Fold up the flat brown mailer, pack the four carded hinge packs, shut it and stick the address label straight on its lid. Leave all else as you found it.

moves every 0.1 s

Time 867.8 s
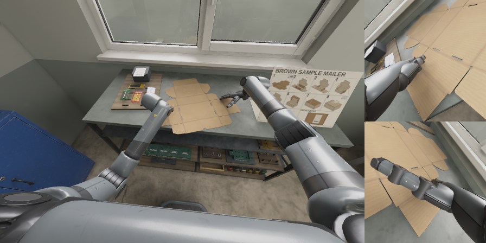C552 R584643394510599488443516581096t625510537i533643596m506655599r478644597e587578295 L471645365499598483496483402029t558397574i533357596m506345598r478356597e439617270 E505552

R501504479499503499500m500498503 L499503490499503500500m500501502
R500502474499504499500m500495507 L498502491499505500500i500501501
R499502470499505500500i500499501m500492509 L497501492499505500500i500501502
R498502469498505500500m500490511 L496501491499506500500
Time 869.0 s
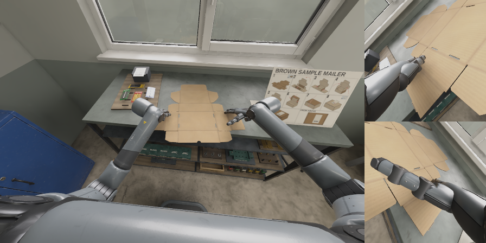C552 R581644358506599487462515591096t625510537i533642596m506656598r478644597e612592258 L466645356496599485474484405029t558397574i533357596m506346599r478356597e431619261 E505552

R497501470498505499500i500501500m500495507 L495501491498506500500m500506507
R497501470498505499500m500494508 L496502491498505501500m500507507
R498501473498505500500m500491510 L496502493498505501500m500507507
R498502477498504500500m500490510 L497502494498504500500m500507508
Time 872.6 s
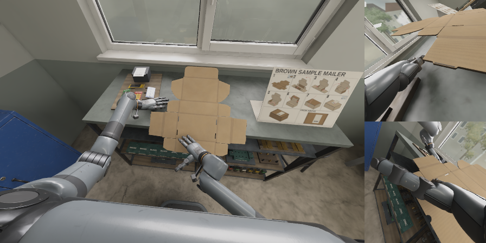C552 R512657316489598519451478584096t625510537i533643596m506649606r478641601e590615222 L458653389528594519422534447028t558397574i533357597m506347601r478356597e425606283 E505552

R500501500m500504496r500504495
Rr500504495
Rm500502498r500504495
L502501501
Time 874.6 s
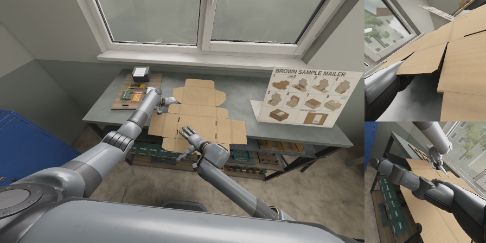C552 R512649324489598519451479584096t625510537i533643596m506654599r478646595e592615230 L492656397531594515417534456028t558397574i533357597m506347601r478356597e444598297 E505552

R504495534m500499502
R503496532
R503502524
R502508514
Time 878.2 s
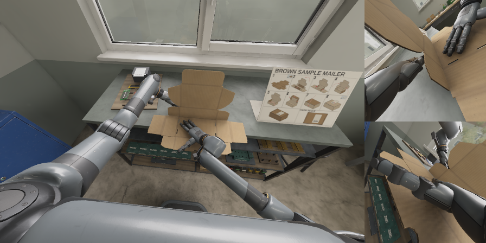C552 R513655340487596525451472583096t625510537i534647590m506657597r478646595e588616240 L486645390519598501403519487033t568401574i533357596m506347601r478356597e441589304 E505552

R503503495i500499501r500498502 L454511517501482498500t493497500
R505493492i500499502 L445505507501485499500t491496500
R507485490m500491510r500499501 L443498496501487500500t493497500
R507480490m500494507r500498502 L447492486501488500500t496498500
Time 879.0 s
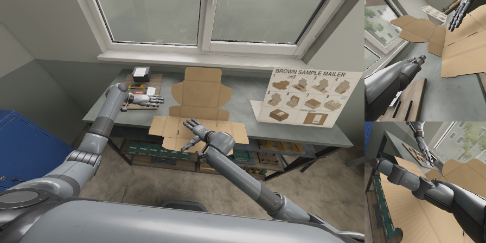C552 R518643334489598519451478584096t625510537i534644595m506652603r478644598e596613239 L448641382518598510414521454029t559397574i533357596m506347601r478356597e418603283 E505552

hold
Rm500503496
hold
R499499499 L499500499t498499500
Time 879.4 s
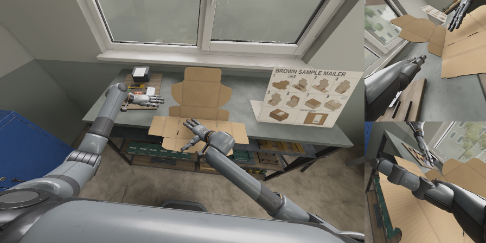C552 R518643334489598519451479584096t625510537i533643596m506653602r478645597e595613239 L448642382518598509413520454029t561398574i533357596m506347601r478356597e417603282 E505552

Rm500504495 L498500499
hold
Rm500502497 Lt500501500
Rm500499500 Lt501500500
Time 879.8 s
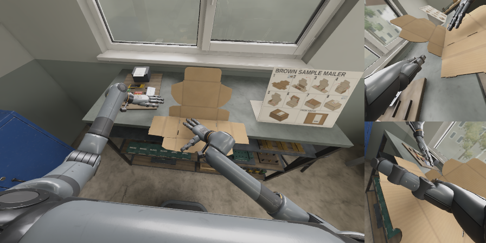C552 R518643334489598519451479584096t625510537i533643596m506656598r478645597e595613239 L448642382518598509413520454029t559397574i533357596m506347601r478356597e417603282 E505552

Rm500499501 Lt499500500
Rm500497503
R504495503499494499500t489487531i496467525m500452526r504457524 L500501486500502499500
R510486510497484497500t468480558i495453528m500441525r505451524 L499504461500504498500
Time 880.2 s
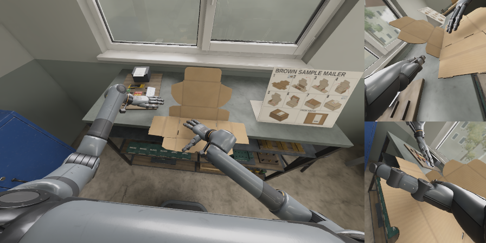C552 R518642334489598518448479583096t624508542i533638601m506646607r479638603e597612240 L448642380519598509413521455029t558397574i533357596m506347601r478356597e417604280 E505552

R516479514496478496500t439481572m500450517r504458518 L497505443501506497500
R517476515496475496500t414495559r501487503 L497505438501508497500
R517475515496475496500t421501533i499492502m500502500r500496501 L497505437500508497500
R517475516496475496500t450517515i499491502m500498501 L496506438500508497500
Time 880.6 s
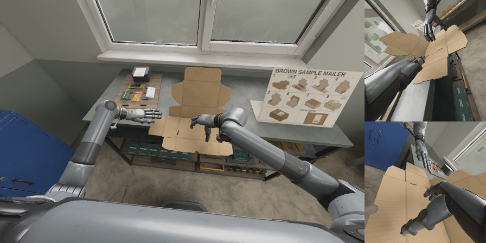C552 R526632341492599508419489557090t531491623i528595624m506599624r483598621e610595257 L447644351524597509410525465029t558397574i533357596m506347601r478356597e410611258 E505552

R516480517496475496500t476506502i500499500m500499500 L496506438500508497500
R514490519496475496500t492511501i500497500m500494500 L496505438500507498500
R512505523497475497500t497513501i500495501m500494500 L497506438500507498500
R509520527498474498500t499498499i500503500m500499500 L498506439499508497500
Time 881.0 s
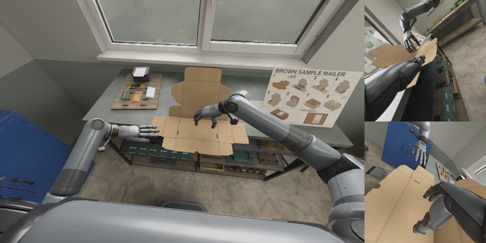C552 R531631350496600502403496524069t517506625i527590625m506594625r483596621e610584272 L446646325527596508407528475029t558397574i533357596m506347601r478356597e407611234 E505552

R505522522499480498500m500501500 L503507442499507497500
R502513511500490499500m500503500 L511510447500506498500e509495454
R501503502 L523513454500504498500
L536516461500503499500
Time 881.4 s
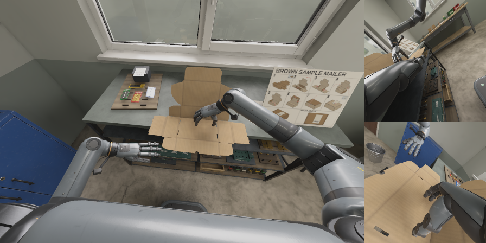C552 R532636354497600500401497510081t517498624i528595625m506596625r483596621e605584279 L451649306530595506407531482029t558397574i533357596m506347601r478356597e411609214 E505552

L545519468
L550520472499501500500
L540515479
L519507490
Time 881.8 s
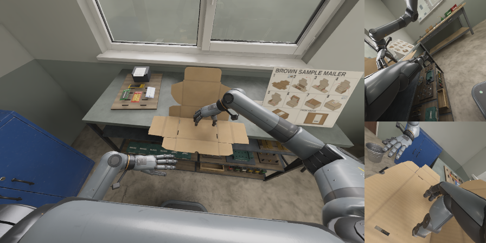C552 R532636354497600501401497510082t517498624i528595625m506596625r483596621e604584279 L471657294530595505406531483029t558397574i533357596m506347601r478356597e417608205 E505552

L504502497
hold
hold
hold
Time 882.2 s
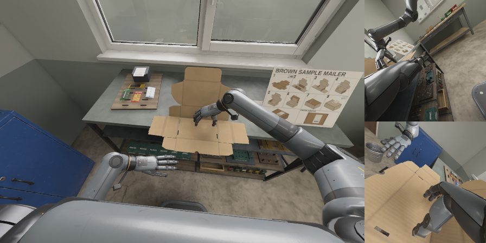C552 R532636354497600501401497510082t517498624i528595625m506596625r483596621e605584279 L471657293530595505406531483029t558397574i533357596m506347601r478356597e418608205 E505552

hold
L500500501
hold
hold
hold
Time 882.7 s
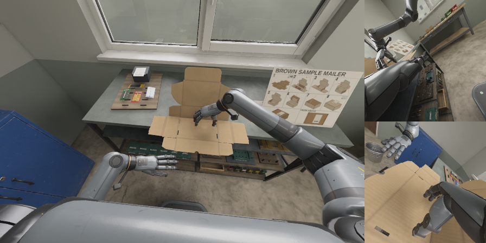C552 R532636354497600501401497510082t517498624i528595625m506596625r483596621e605584279 L471657294530595505406531483029t558397574i533357596m506347601r478356597e418608205 E505552

R500510500 L515508499500500499500
R500519500 L529517499501500498500e516508502
R500519500 L534520500501500498500
R501513500 L533518502501500498500
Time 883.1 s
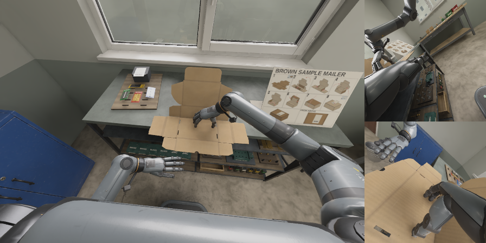C552 R532640355497600501401497510083t518497623i528595625m506596625r483596621e603586279 L481663294533594505407533483028t558397574i533357596m506347601r478356597e423611207 E505552

R502513499 L528513509
L523506517
Rt499502500 L519501523
L516499525
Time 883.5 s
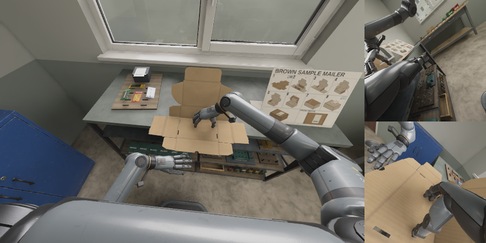C552 R532640355498600502401498510083t517496623i528595625m506596624r483596621e603586280 L491667300534594506407534483029t558397574i533357596m506347601r478356597e427616214 E505552

Rt499503501 L510499516
hold
Rt498504501 L500500502
hold
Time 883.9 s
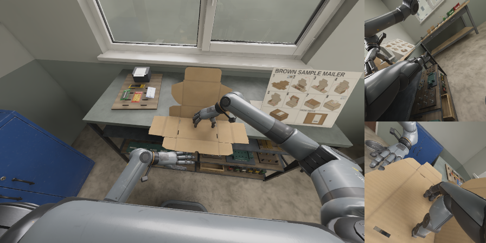C552 R532640355498600502401498511083t517496624i528595625m506596624r483596621e603586280 L494666304534594506408534483029t558397574i533357596m506347601r478356597e428618218 E505552

hold
hold
Rt498504500 L501501502
Rm500500501 L501501503
hold
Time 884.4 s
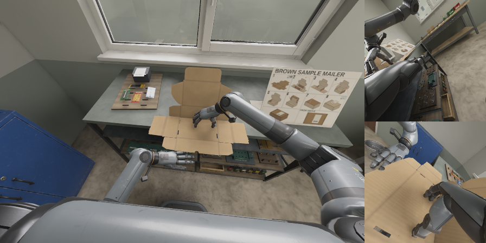C552 R532640355498600502401498511083t517496623i528595625m506596624r483596621e603586280 L494667304534594506408534483029t558397574i533357596m506347601r478356597e428618219 E505552

Rt498505501
hold
Rm500500502
L501493502499500501500
L500479503499500503500e501501500
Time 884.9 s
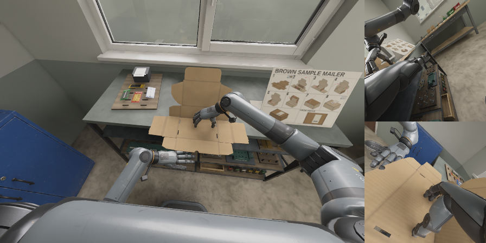C552 R532640355498600502401498511083t517497624i528595625m506596625r483596621e604586280 L494665304533594506407534483029t558397574i533357596m506347601r478356597e428618219 E505552

Rt498505500m500500501 L500468505499500504500e500501502
L500465506499500505500e499501505
L500465509499500505500r500499499
L500466514499500505500r500498498
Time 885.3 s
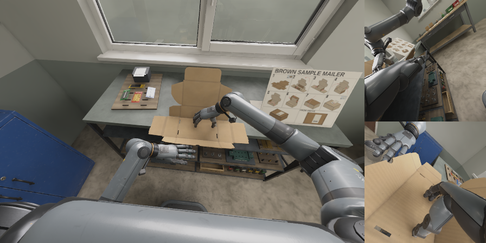C552 R532640355498600502401497511083t517497623i528595625m506597625r483596621e603586279 L493650307526597504405526483029t558397574i533357596m506347601r478357599e428618221 E505552

Rt498506501 L501470521499500506500
Rm500499500 L502475528499500506500
L503482533499499507500r500498497
L504488537498498508500r500497496e508505545
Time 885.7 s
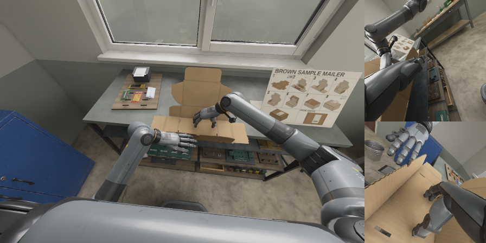C552 R532640355498600502401498511083t517497623i528595625m506597624r483596621e604586280 L493640317516599503403516483029t558397574i533357596m506347601r478358599e427621236 E505552

L504496537498497509500e510503542
Rt498506501 L504504534498497510500
Rm500499501 L503507526498497508500
L502506515r500498498
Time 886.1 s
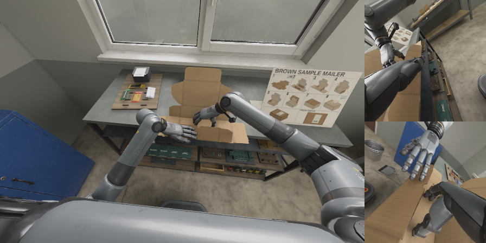C552 R532640355498600502401498511083t517497624i528595625m506597624r483596621e604586280 L494641328504600500402504480029t558397574i533357596m506347601r478355595e430621251 E505552

Rm500498501 L501504507
Rt498506501 L501504505
L501505505
L501505505499498501500
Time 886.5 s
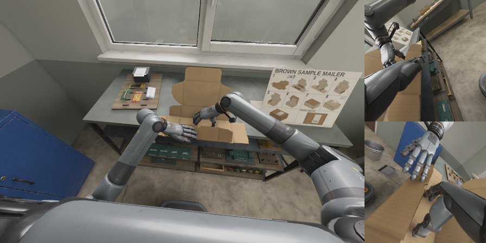C552 R532640355498600502401498511082t516497624i528595625m506596625r483596621e604586280 L494641328505600501402505481029t558397574i533357596m506347601r478354595e430621252 E505552

Rt498507501 L498499496499500502500r500500501
L494490479498505502500
L488488467498509504500r500501501
Rt499507501 L478494464498510507500r500500499
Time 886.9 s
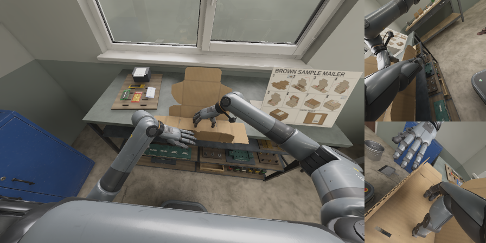C552 R532640355498600502401498511082t516497624i528595625m506597625r483596621e603586280 L490637318501600501401501490029t558397574i533357596m506347601r478355596e426620248 E505552

L466495472498510511500r500501501e479494489
L453491485498511515500r500501501e477491500
L457490495498509514500
Rt499507500 L477495500
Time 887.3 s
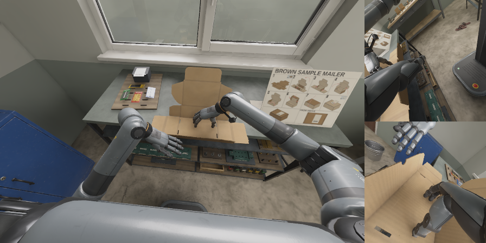C552 R532640355498600502401498511082t517497624i528595625m506596625r483596621e604586280 L474634311485599501401485502029t558397574i533357596m506347601r478356597e417617245 E505552

Rm500498500 L494500502
L500501502499500501500
hold
Rm500497501 Lt502505502i499506507m500509509
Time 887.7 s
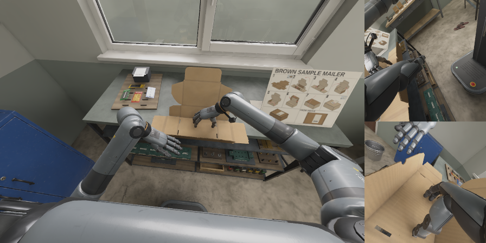C552 R532640355498600502401498511083t517497623i528595625m506597624r483596621e603586280 L472633311483599501401483503028t558397574i533357596m506347602r478356597e416616246 E505552

Rt499508501 Lt505506503i499504505m500511511
Lt525518504i499508508m500511511
L501501502t527521507i499511509m500512510
Rt499508502m500496501 Lt524523507i499511509m500513509
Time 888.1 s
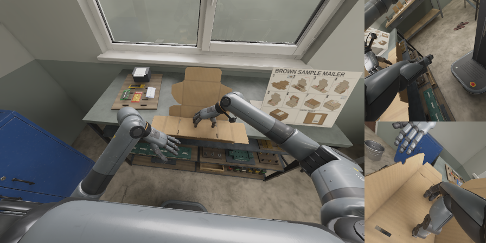C552 R532640355498600502401498511083t517497623i528595625m506597624r483596621e603586280 L472633311483599500402483503033t581415580i532368607m506362616r478356597e416616246 E505552

Lt519527506i499511508m500513509
Lt516530506i499512507m500513508
Rt499509501 Lt513533506i499512507m500514507
Lt510535505i499512506m500514506
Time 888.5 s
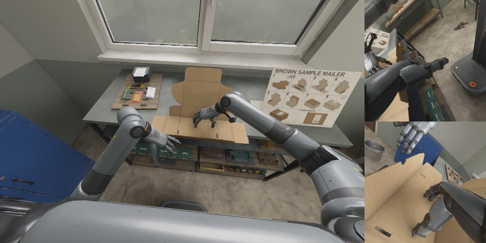C552 R532640355498600502401498511082t517497624i528595625m506596624r483596621e604586280 L472633311483599500402483503049t598444587i531380615m506376625r478356597e417616246 E505552

Lt505536504i499513505m500514505
Lt501537503i499513505m500515504
Lt497535501i499513504m500515504
Lt493532501i499513503m500515503
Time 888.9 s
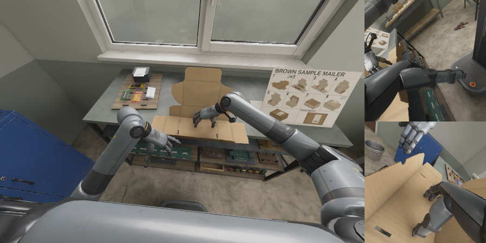C552 R532640355498600502401498511082t517497624i528595625m506596624r483596621e603586280 L472633311483599500402483503075t601487592i529396621m506395631r478356597e416616246 E505552

Rm500496501 L491500505500501502500t491529500i499513502m500515502e488494505
L474498510500503506500t489528499i499513502m500515501e467480512
L461496514500504509500t488520502i499513501m500515500e458472515
L456496515500504509500t487514504i499513500m500515499e459468513
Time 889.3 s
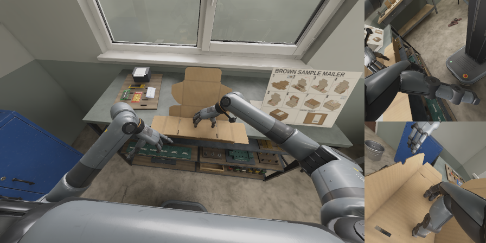C552 R532640355498600502401498511082t517497624i528595625m506596625r483596621e604586280 L460632314474597502404474508091t588523593i527414624m506415632r478356597e405609250 E505552

L467497512500503507500t487509505i499513499m500515499e472476508
L485498507t487506506i499513499m500514498
L497500503t486505505i499513498m500514497
Lt486504505i499513497m500514496
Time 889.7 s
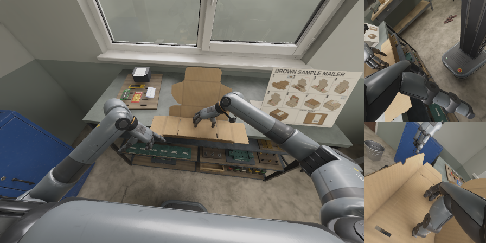C552 R532640355498600502401498511082t517497624i528595625m506597625r483596621e603586280 L453631316470595503405470509081t571529601i526430622m506433630r478356597e398603252 E505552

Rt499509501 Lt486504505i499513497m500514495
Rm500495501 L505508509t486502506i499512496m500513495
L511519520t486501505i499512495m500513494
L514518530t486501504i499512495m500512493
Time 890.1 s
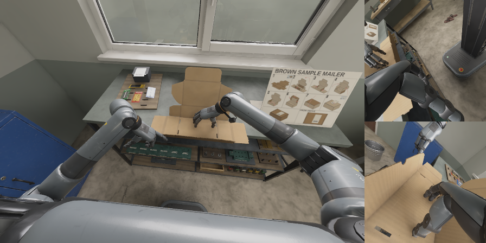C552 R532640355498600502401498511082t517497624i528595625m506596625r483596621e604586280 L456636321470595502405470509067t554531608i524445617m506450623r478356597e400604255 E505552

Rt500510501 L511506536500501500500t485502503i499511494m500512493
L514495534t485500503i499511493m500511492
L522492529t485500503i499510493m500511492
L531494520t485500502i499510492m500510491
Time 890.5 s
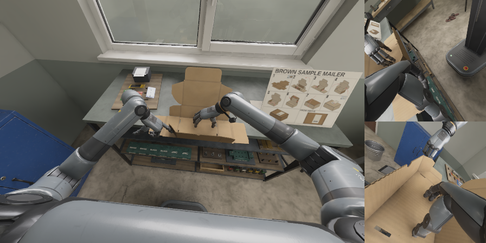C552 R532640355498600502401498511083t517497624i528595625m506596625r483596621e604586279 L463634333469595502405469511054t536532612i523459609m506464613r478358599e406604268 E505552

L537499509t485499502i499509492m500510491r500496496
L535504498t486499501i499509492m500507492r500496495
L529508489i500506493m500505493r499494493
L519508488i500504494m500502495r499495494
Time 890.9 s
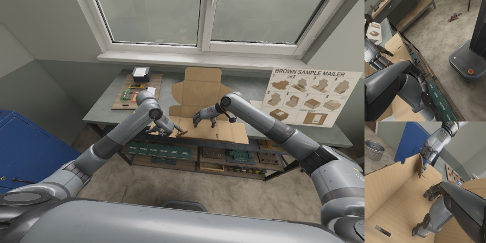C552 R532640355498600502401498510082t517497624i528595625m506597625r483596621e603586279 L476635331470595503405470510043t520530614i523469599m506472604r478353594e412606273 E505552

Rt499510501 L508505494500500500500m500501496
L493499505i500501496m500501496r500498497
L476494516i500500496m500500496r500497495e493496500
Rm500494500 L463494517i500500496m500500496
